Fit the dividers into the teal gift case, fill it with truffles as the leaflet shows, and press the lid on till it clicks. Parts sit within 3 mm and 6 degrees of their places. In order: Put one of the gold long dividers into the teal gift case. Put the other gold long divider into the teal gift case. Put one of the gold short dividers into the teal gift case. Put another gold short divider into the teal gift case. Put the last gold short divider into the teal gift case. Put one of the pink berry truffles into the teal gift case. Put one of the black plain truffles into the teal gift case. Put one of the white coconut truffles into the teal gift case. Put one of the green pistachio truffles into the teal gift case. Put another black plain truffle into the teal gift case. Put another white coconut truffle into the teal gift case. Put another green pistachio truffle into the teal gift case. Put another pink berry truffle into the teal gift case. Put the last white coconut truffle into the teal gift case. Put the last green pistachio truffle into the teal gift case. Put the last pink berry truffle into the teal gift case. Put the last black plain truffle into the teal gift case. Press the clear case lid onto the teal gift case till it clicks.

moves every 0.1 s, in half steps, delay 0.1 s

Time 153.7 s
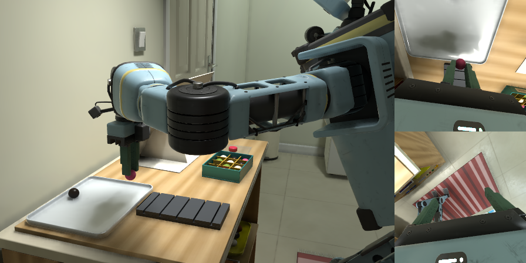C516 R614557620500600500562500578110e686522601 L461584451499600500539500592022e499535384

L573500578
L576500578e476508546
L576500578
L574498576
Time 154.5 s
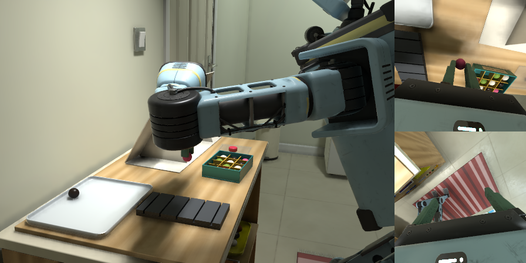C516 R614557620500600500562500578110e686522601 L494584485500600500539500592022e489541408

L574502576e489510591
L567506569
L557514558
L536524536
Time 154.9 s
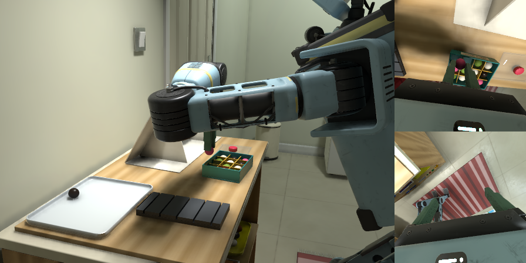C516 R614557620500600500562500578110e686522601 L509586501500600500539500592022e487543427

L516528516
L505520503
hold
hold
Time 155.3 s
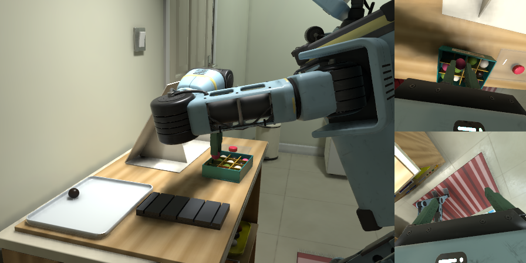C516 R614557620500600500562500578110e686522601 L512590505500600500539500592022e487547433

hold
hold
L499512502
L499524502
L500530500
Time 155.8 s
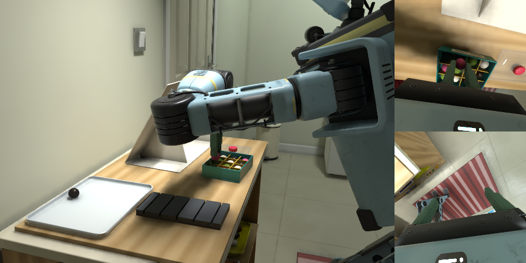C516 R614557620500600500562500578110e686522601 L512592505500600500539500592022e487547433

L500528500
L500518500
L500506500500500500510
hold
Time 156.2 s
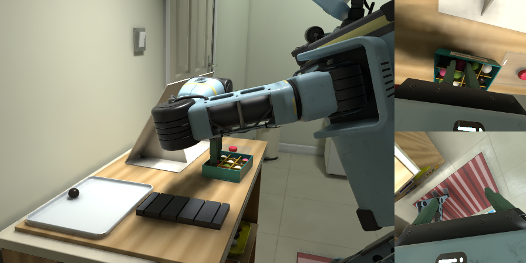C516 R614557620500600500562500578110e686522601 L512597505500600500539500592022e488550433

hold
hold
L500498500
L500484500
L500468500
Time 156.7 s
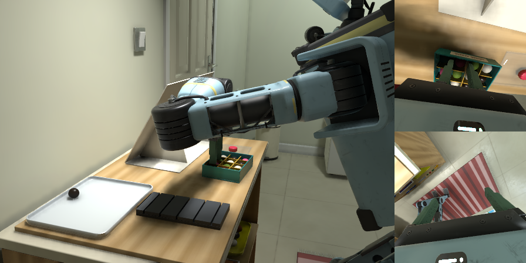C516 R614557620500600500562500578110e686522601 L512596505500600500539500592032e488550433

L497454498
L493448493e493468496
L483466482
L470486470
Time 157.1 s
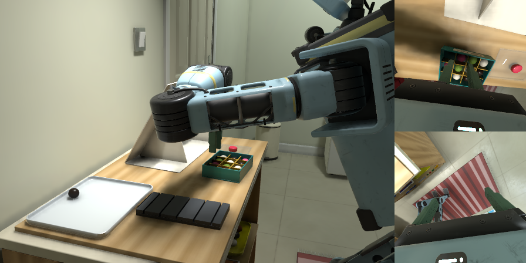C516 R614557620500600500562500578110e686522601 L511586504500600500539500592032e487545432

L448498455
L430500443
L419500438
L413500439
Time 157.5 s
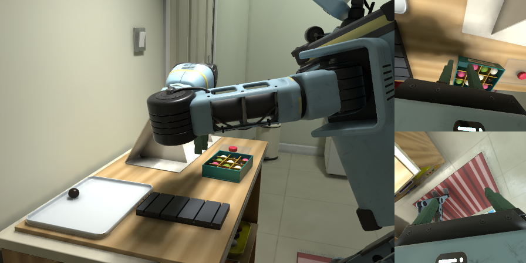C516 R614557620500600500562500578110e686522601 L499586493500600500539500592032e487543420

L408502440
L407502445e511486447
L408500447e510482456
L407500449
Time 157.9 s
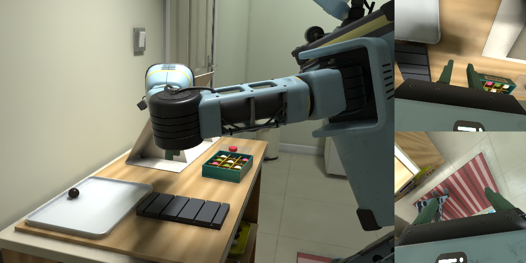C516 R614557620500600500562500578110e686522601 L479586481501600500539500592032e489541406

L404500449
L403500451
L404502452499500502500
L404502452
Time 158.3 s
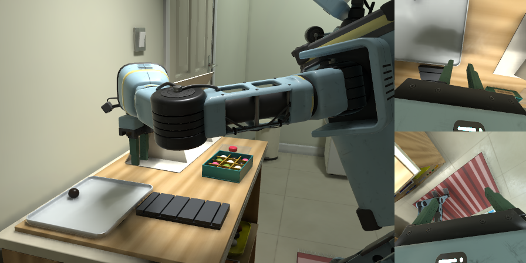C516 R614557620500600500562500578110e686522601 L458586470501600500539499592032e491539401

L403500454
L402498456
L403500458e486488534
L408502462
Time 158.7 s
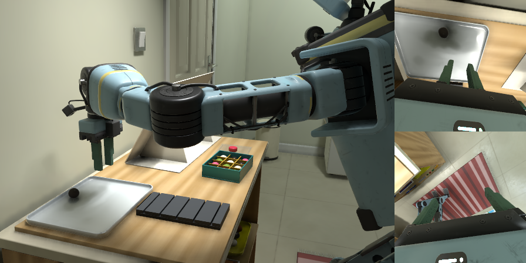C516 R614557620500600500562500578110e686522601 L437586459501600500539499592032e490538403

L426514470
L447528479
L469536489
L488534497
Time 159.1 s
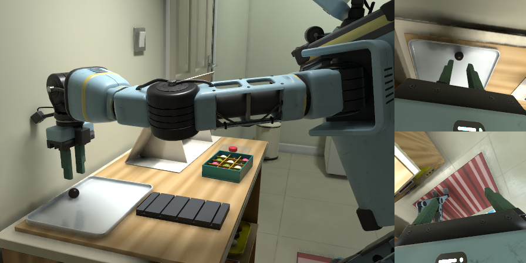C516 R614557620500600500562500578110e686522601 L422590453501600501539499592032e488538412

L499522502
hold
hold
hold
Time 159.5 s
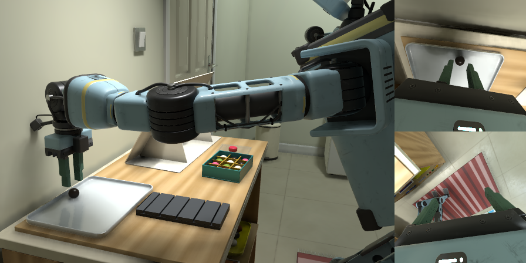C516 R614557620500600500562500578110e686522601 L422594453500600500539500592032e488539413

hold
L500512500
L500522500
L500526500
L500524500
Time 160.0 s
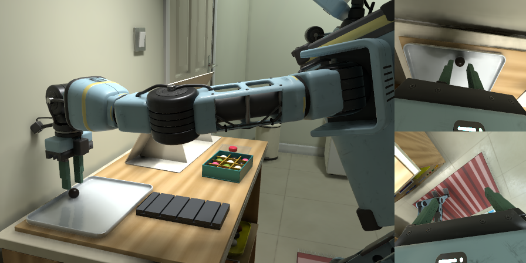C516 R614557620500600500562500578110e686522601 L422596453500600500539500592032e488540413

L500516500
L500506500
hold
L500500500498500499487
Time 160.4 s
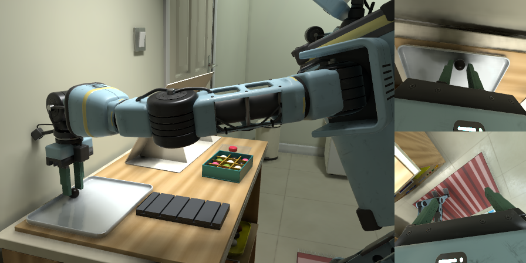C516 R614557620500600500562500578110e686522601 L422599453500600500539500592032e488542414

hold
hold
hold
L500498500500500500495
L500484500
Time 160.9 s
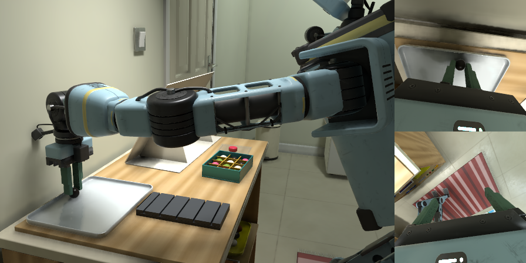C516 R614557620500600500562500578110e686522601 L422599453500600500539500592023e488542414

L502466501
L511444505
L525430512
L553446526
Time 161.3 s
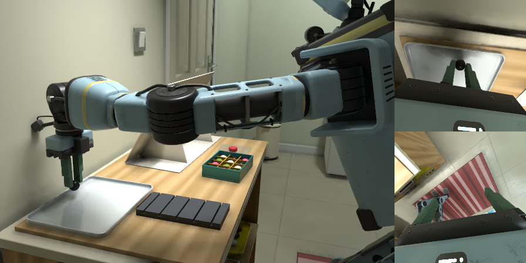C516 R614557620500600500562500578110e686522601 L423592453500600500539500592023e488539413

L577472540e512490457
L593490548
L599496550501500498500
L602502549
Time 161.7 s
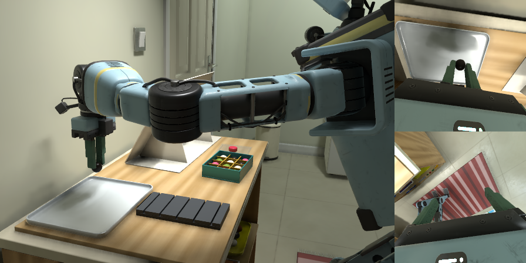C516 R614557620500600500562500578110e686522601 L438584461499600499539501592023e489537405

L599502550
L599502550501500498500
L601502551e498502506
L601502551e495500514
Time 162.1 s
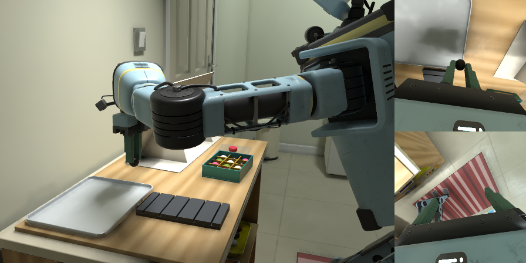C516 R614557620500600500562500578110e686522601 L459584472499600499539501592023e490539402

L601500551
L601500551501500498500
L601500551
L599500550
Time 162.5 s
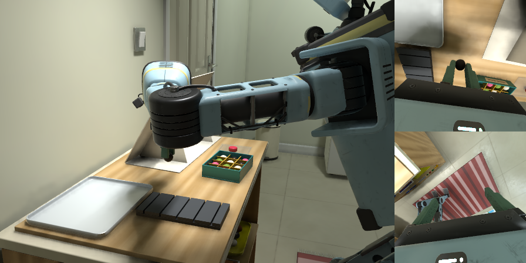C516 R614557620500600500562500578110e686522601 L481584483499600500539500592023e489540407

L599502550
L590506546e491508559
L575512539
L551522525
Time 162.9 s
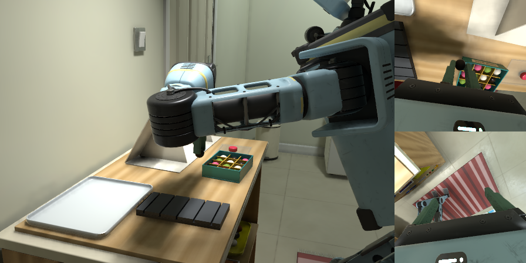C516 R614557620500600500562500578110e686522601 L502585493499600500539501592023e487543419

L524530511
L508522503
hold
hold
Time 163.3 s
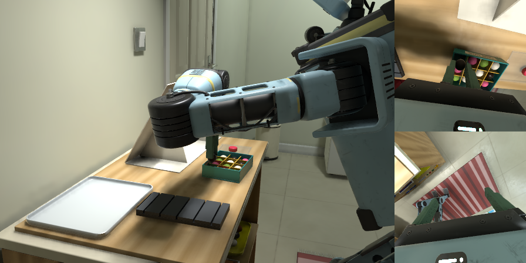C516 R614557620500600500562500578110e686522601 L509590497500600500539500592023e487546424

hold
hold
L498508499
L497516501
L500520500
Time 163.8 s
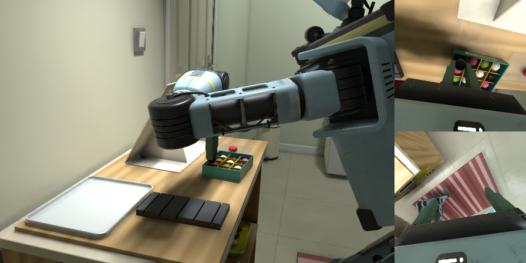C516 R614557620500600500562500578110e686522601 L509591496500600500539500592023e487546424

L500520500
L500514500
L500506500500500500510
L500500500500500500509
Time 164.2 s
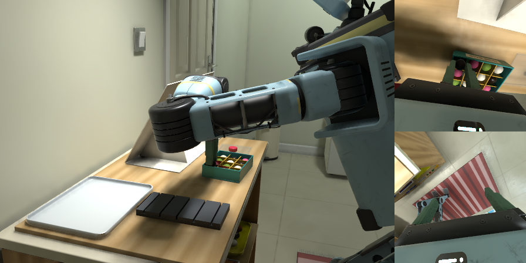C516 R614557620500600500562500578110e686522601 L509595496500600500539500592026e488548423

hold
hold
L500498500
L501484503
L504470512
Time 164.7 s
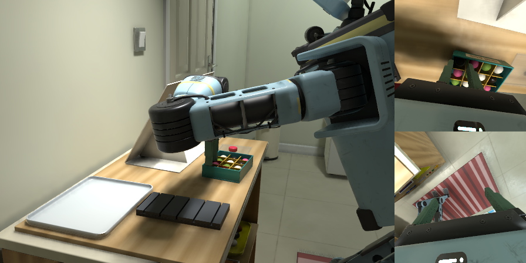C516 R614557620500600500562500578110e686522601 L509594496500600500539500592032e488548423

L514470536500498500500
L525476563500496500513
L535488584500496500500e504496594
L540496597500494500500e512498604
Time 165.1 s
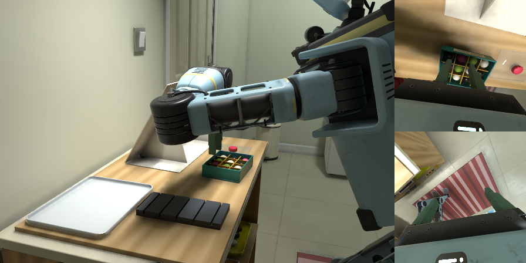C516 R614557620500600500562500578110e686522601 L513588506500600500537500593045e487546432

L543500601500494500500e521500608
L543500604502494501500
L542500603502494501500
L541504600500494500500
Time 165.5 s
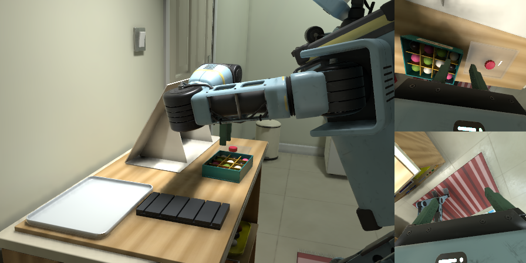C516 R614557620500600500562500578110e686522601 L522588529500600500533500594045e492546456

L538512591500494500500
L531522576502494501500
L517532546
L507534519
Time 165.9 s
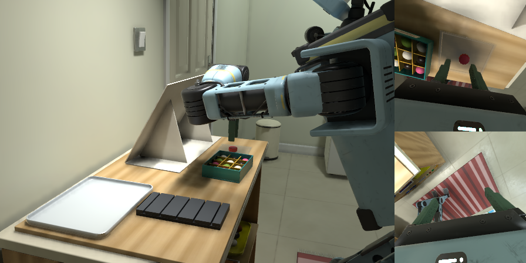C516 R614557620500600500562500578110e686522601 L530591547500600499529501596045e502547475

L501522506
hold
L500502500
hold
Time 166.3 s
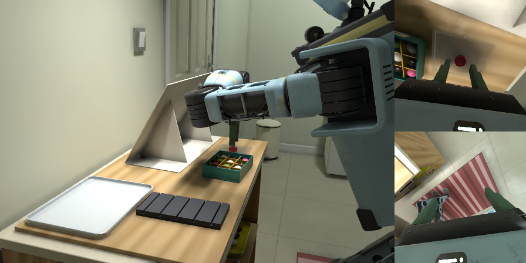C516 R614557620500600500562500578110e686522601 L530595548500600500529501596045e503549477

hold
hold
L497512501e498498499
L497524501501500498500
L497528501
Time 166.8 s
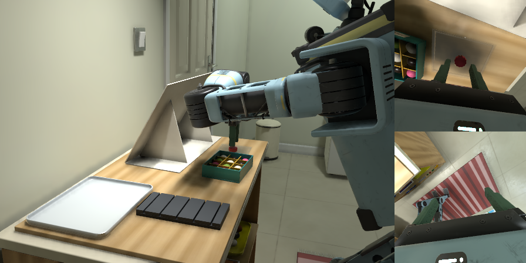C516 R614557620500600500562500578110e686522601 L530597548500600500529500596045e503549477

L500526500
L500518500
hold
hold
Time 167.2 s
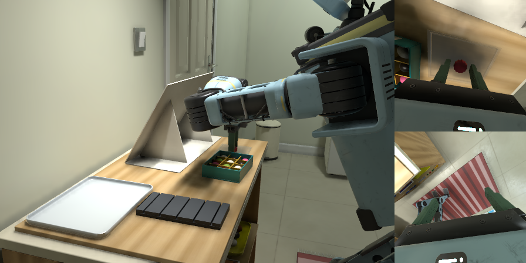C516 R614557620500600500562500578110e686522601 L530602548500600500529500596045e504552476

L500500500500500500475
hold
hold
hold
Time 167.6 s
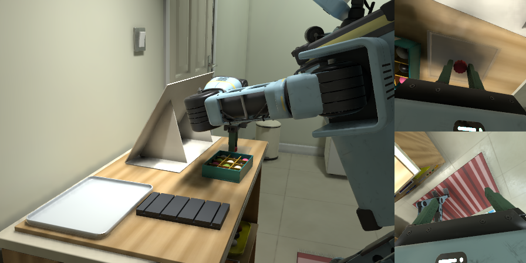C516 R614557620500600500562500578110e686522601 L529602548500600500529500596029e504552476

hold
hold
L500482500
L500462500
L499440497500502500500
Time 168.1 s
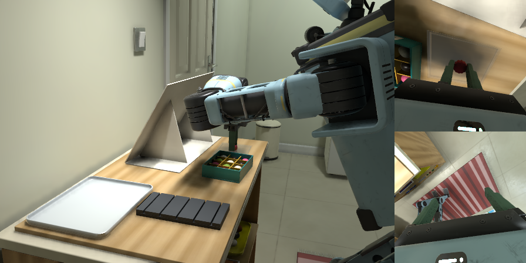C516 R614557620500600500562500578110e686522601 L529599548500600500529500596028e503551476

L500430490500504500500
L495442468500504500500
L490468440500504500500e466486453
L485486415498506499500e459496429
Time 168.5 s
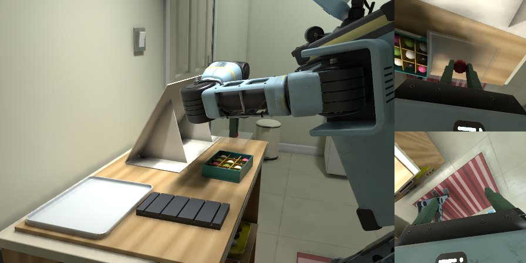C516 R614557620500600500562500578110e686522601 L529587543500600501531499595028e501546474

L483496397498506499500e459504414
L483500390498506499500e461508401
L482502391498508499500e466508400
L484506402498506499500e476506407
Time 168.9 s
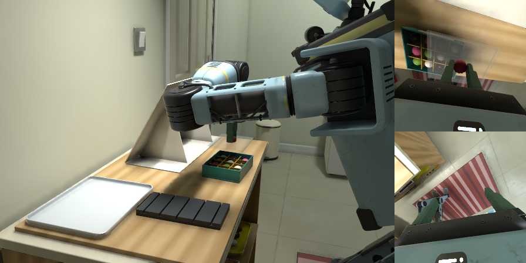C516 R614557620500600500562500578110e686522601 L525586521500600501536499593028e492546456

L487512416498506499500
L491520446
L496528473
L498520492
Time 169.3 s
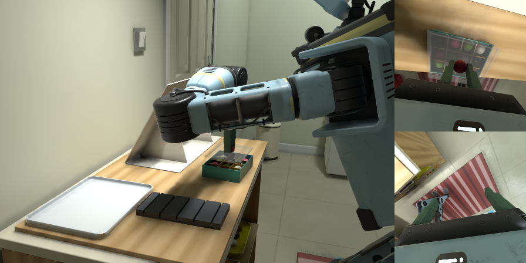C516 R614557620500600500562500578110e686522601 L523589506501600500539499592028e488547439

hold
hold
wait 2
L500502500
L500506500
